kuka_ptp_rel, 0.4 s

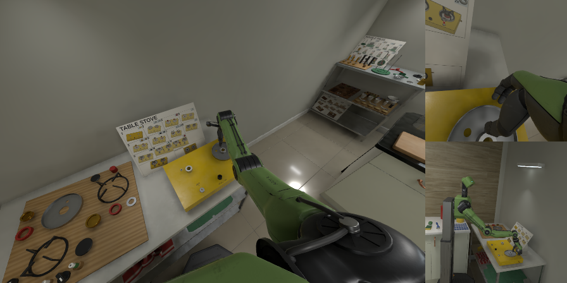R joints 45 8 51 -77 17, 657 -249 939, -27 11 -96, 88 -36 -30, 46, tips 15 17 124, 24 77 125, 7 77 125, -10 40 66. Torso joints 828. Base. Head -18 48. Camera 126 -25 1581, 64 -21 -74, -31 -95 0

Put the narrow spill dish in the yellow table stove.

PTP_REL {A1 -3.53, A2 1.38, A3 6.42, A4 -4.07, A5 4.83}
GRIP(45.6)
SET_index({index_x -1.5, index_y 0.6, index_z -0.6})
